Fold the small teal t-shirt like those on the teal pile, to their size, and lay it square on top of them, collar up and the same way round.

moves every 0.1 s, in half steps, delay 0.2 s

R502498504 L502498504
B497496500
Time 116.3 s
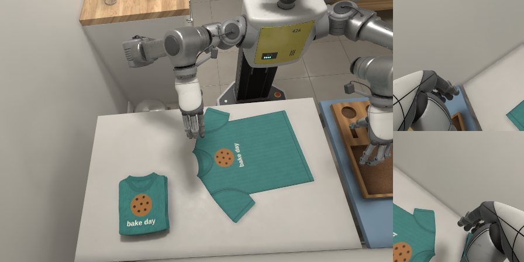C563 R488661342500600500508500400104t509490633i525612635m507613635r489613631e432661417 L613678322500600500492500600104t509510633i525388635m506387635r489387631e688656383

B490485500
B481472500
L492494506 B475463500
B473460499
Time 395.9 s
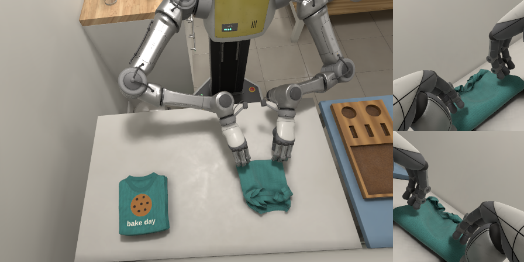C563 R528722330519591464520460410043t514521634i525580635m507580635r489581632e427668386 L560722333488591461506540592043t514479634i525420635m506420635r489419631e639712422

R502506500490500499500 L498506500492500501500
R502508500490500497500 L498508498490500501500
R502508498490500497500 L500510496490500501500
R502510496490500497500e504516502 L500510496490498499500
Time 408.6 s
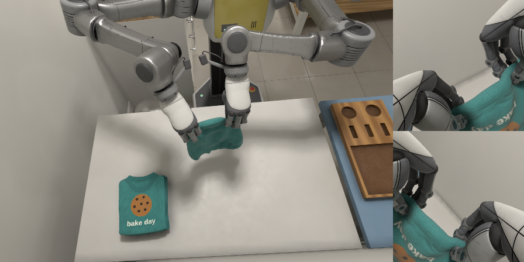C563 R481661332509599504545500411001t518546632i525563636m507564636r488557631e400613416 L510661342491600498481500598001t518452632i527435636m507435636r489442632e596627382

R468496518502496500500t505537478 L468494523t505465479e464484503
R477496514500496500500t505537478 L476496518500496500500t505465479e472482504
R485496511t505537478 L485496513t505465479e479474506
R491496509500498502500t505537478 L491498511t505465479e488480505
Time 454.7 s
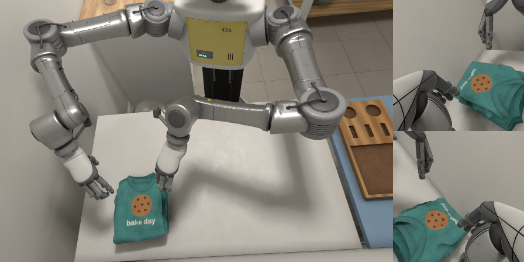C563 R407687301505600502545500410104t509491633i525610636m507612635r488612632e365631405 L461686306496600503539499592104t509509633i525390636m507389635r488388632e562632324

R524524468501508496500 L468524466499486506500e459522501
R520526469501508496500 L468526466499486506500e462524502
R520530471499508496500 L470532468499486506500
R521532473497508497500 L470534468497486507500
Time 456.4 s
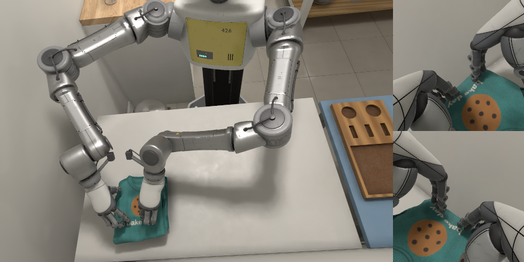C563 R417706284515599501529496405104t509491633i525610636m507612635r488612632e372643390 L442706286484599499513503599104t509509633i525390636m507389635r488388632e542649326

R502510502 L502510502
R502510502 L502510502
R503510503498502500500 L503508503
R503510503 L503508503
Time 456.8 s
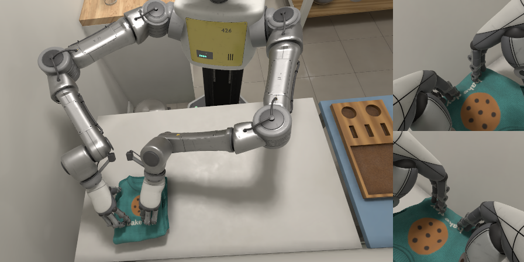C563 R417708284515599501529496405104t509491633i525610636m507612635r488612632e372644390 L442708286484599499513503599104t509509633i525390636m507389635r488388632e542650327

R502508502 L502508502
R504508501 L502510502
R502510502 L502510502500500498500
R502510502 L502510502
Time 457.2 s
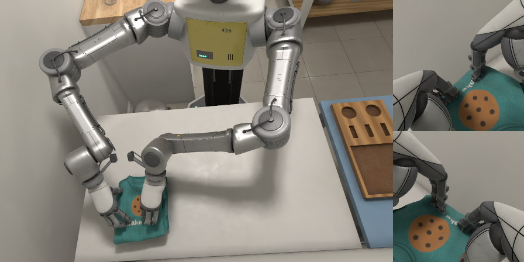C563 R417711284515599500529496404104t509491633i525610636m507612635r488612632e372646390 L442711286484599499513503599104t509509633i525390636m507389635r488388632e542652327

R502506502 L502506502
hold
L504500501
hold
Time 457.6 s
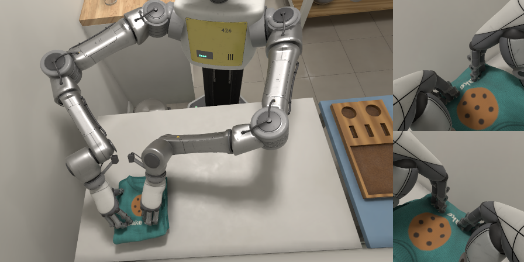C563 R417713284515599500529496404104t509491633i525610636m507612635r488612632e372647390 L441713286485599499513503599104t509509633i525390636m507389635r488388632e541653327

hold
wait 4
Rt500500499m499500500 L502500500m500499500
Rt500498498
Rt500497498 L502498502
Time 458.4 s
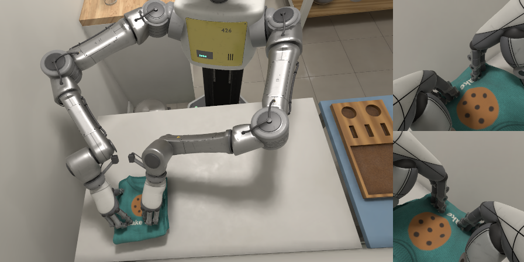C563 R417713284515599500529496404104t509490633i525610636m507612635r488612632e372647390 L442713286485599499513503599104t509509633i525390636m507389635r488388632e541653327

Rt500498500 Lt500499500
Rt500501502 Lt500497500
Rt500502502 Lt501496501
Rm501500500
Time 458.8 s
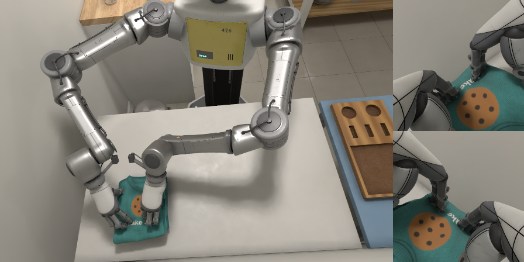C563 R417713284515599500529496404104t509489632i525610636m506612635r488612632e372647390 L442713286485599499513503599103t509508633i525390636m507388635r488388632e541653327

Rt500501500 Lm499500500
hold
Rt500501500 L502500502t500499500
R503500503 L503502503
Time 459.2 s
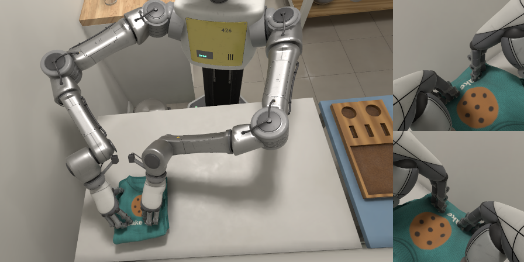C563 R417713284515599500529496404104t509491633i525610636m507612635r488612632e372647390 L442713286485599499513503599101t509506634i525390636m506388635r488388632e541653327

R503502503502500500500 L503502503e494502501
R501502504 L503502503e494500501
R501502504 L501500506498500502500m501500500e498500500
R501502506
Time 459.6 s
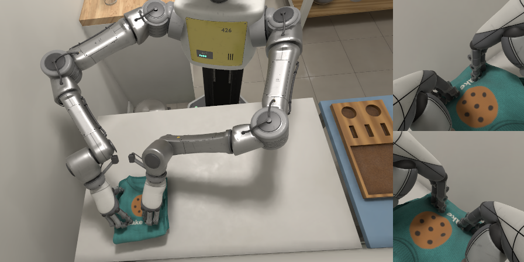C563 R417713284515599501529496404104t509491633i525610636m507612635r488612632e372647390 L442713286485599499512503599101t509506634i525390636m506388635r488388632e541653327

R501498506m499500500 L501500506
R502498508 L500500508m500501500
R500500508m500499500 L500500510r501500499
R500500508 L500498510
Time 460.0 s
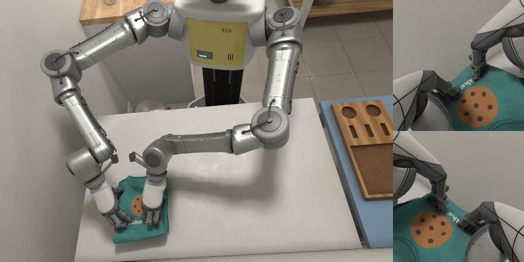C563 R417713285515599501529496404104t509491633i525610636m506612635r488612631e372647390 L442714287484599498512504599100t509505634i525390636m507388635r488388632e542652327

R500498510 L500498508
R501498512 L500498508
R500498510t500501500m500498501 L500498510m500501500r499500501
Rt500500501
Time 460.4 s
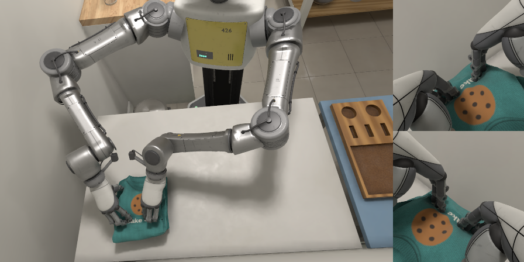C563 R416714287515599501529496404104t509491633i525610636m507613635r488613631e371647392 L441714288484599498512504599100t510505634i525390636m507388635r489388631e541653327

R503498503t500499500 L501498504
R503498503
Rt500501500m500499500r500499500
Rt500506501i500499500m500498500r500495500
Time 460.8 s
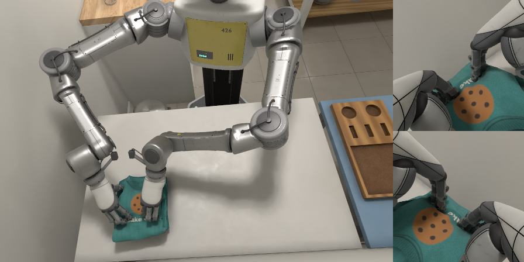C563 R416714287515599501529496404104t509491633i525610636m507612636r488613631e370646393 L441714289484599498512504599100t510505634i525390636m507388635r488387631e541653327

Rt500512502i500495501m500495500r500494500
Rt500510502r500495500
Rt499504501i500501500r500496500
Rt499498500m500498500
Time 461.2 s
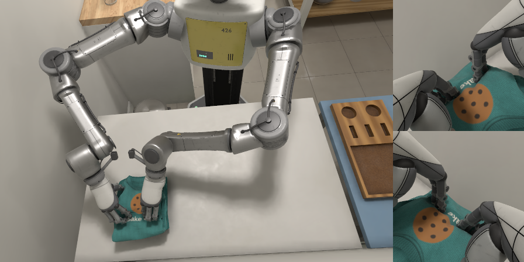C563 R416714287515599501529496404089t510500635i524602638m507610635r488607631e370646393 L441714289484599498513504599100t510505634i525390636m507388635r488387631e541653327

Rt499496499i500505498m500499500
Rt499496499 Lm499501500
R502494502i500503499 L502492502
R502486502t499497499m500500501 L502482502502500500500
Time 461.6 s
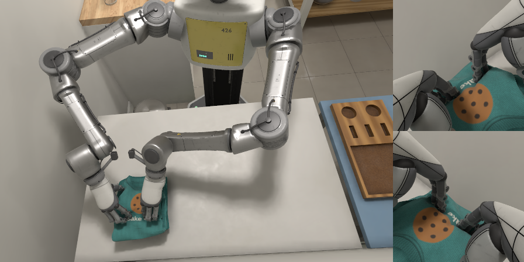C563 R416714287515599501529496404093t510497635i524604637m507609635r489605631e370646393 L441714289484599498513504599100t510505634i525390636m506389635r488387631e541653327

R503474503 L500468502t500502500
R503462503i500505499 L502458502t499504500m501499500
R501456504500498500500t499496499i501507498m500502499r500508500 L507452505500502498500
R499456506e500474502 L512452510501504496500
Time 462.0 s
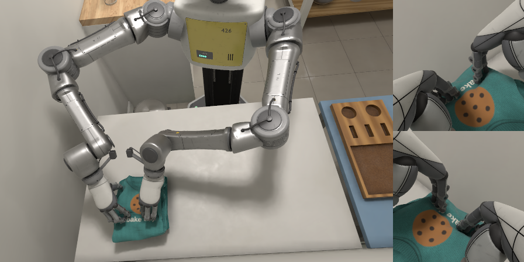C563 R416709287515599501529496404097t509494634i524606637m507609636r489605631e370644393 L440708289485599499513503599102t509507634i525390636m506389635r488388632e541649327

R494456511498496502500r500505500 L518456519501508496500
R492458520501492504500i500501500 L526458527501514496500
R489462527501490506500 L535462531501516494500e538464494
R486466530500490508500 L540466534501516494500e540464495
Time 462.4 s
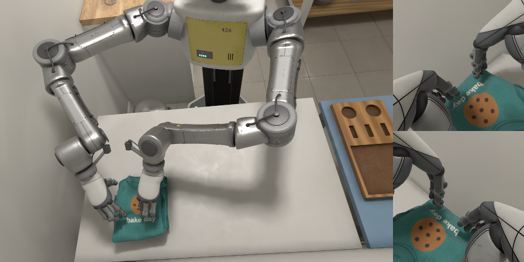C563 R415700290514599501532497405104t509491633i525612635m507611635r488612631e369638396 L444698293488599500519502598104t509509633i525390636m507388635r488388632e546643326

R484468532500490508500 L541468536501516494500e538476496
R483470534501490506500 L539470537501514494500
R483472534501490504500 L537472537501514494500
R485474534501492504500 L537476537501514494500
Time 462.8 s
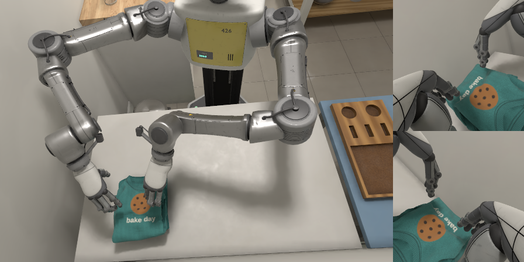C563 R411694295509600502539498408104t509491633i525610636m507611635r488612631e367635400 L452692299492600501529501596104t509509633i525390636m507388635r488388632e553637325

R485474534499492504500 L539476537501512496500
R483474536499492504500 L541476538499512496500
R484476540499492504500 L542476542499512496500
R483476543499494504500 L542478544501512496500e538474504
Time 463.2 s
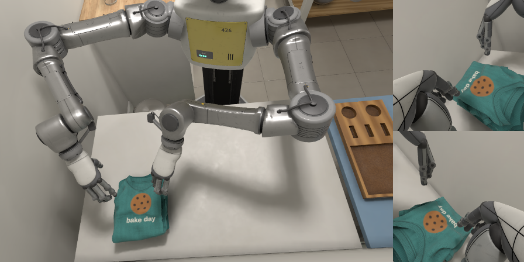C563 R406688304506600502545499411104t509491633i525610636m507611635r488612631e363631409 L461687308496600501539501592104t509509633i525390636m507388635r488388632e564632324

R483478545501494504500 L544480544501512496500
R483478545501492504500 L544482544499510496500
R483482545500492502500 L544484544499510496500
R483482543498494502500 L544486544502510498500
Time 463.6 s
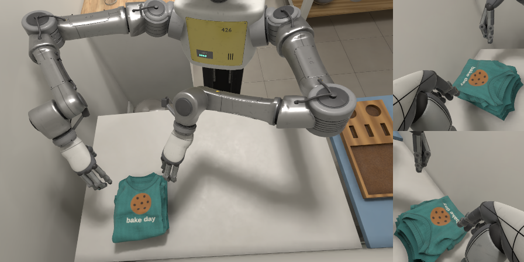C563 R402683313502600501550500413104t509491633i525610636m507611635r488612631e361627418 L470682318498600500547500588104t509509633i525390636m507388635r488388632e572627326

R484486540498496502500 L539488541502510498500
R487488534500496502500 L534492534500508498500
R491492524 L524496526
R496494517500498500500 L516498517502502498500
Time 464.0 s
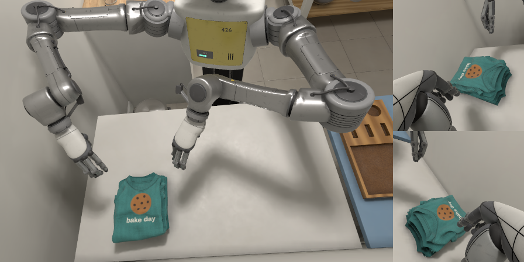C563 R398680322501600500553500415104t509491633i525610636m507611635r488612631e359625427 L479680326500600500554500584104t509509633i525390636m507388635r488388632e580625327

R498496511 L510498508
L505498503500502500500
hold
hold
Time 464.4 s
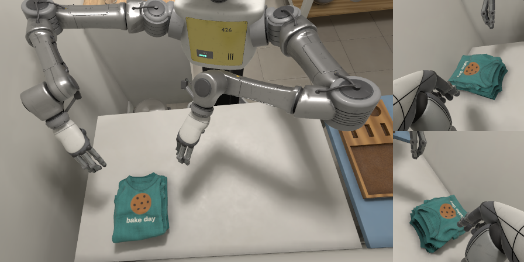C563 R397680324501600500554499416104t509491633i525610636m507611635r488612631e359625429 L481680328501600500554499584104t509509633i525390636m507388635r488388632e582625327

L503498503
hold
L502498502
hold
hold
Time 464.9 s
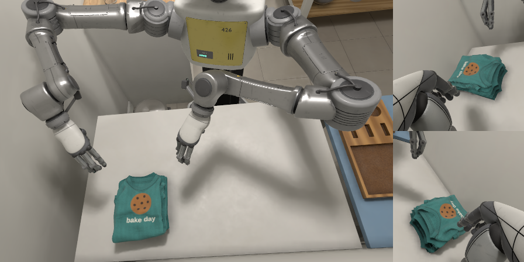C563 R397680324501600500554499416104t509491633i525610636m507611635r488612631e359625429 L481680328500600500555500584104t509509633i525390636m507388635r488388632e582625327

hold
hold
hold
hold
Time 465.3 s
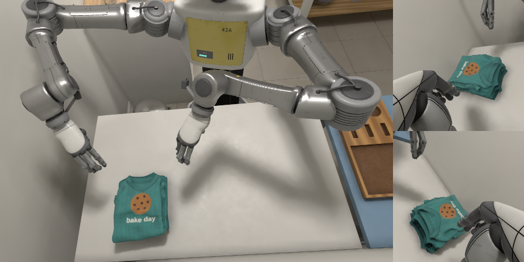C563 R397680324501600500554500416104t509491633i525610636m507611635r488612631e359625429 L481680328500600500555500584104t509509633i525390636m507388635r488388632e582625327

hold
hold
hold
hold
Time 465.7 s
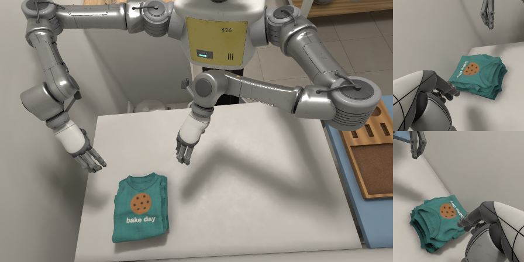C563 R397680324501600500554499416104t509491633i525610636m507611635r488612631e359625429 L481680328500600500555500584104t509509633i525390636m507388635r488388632e582625327

done
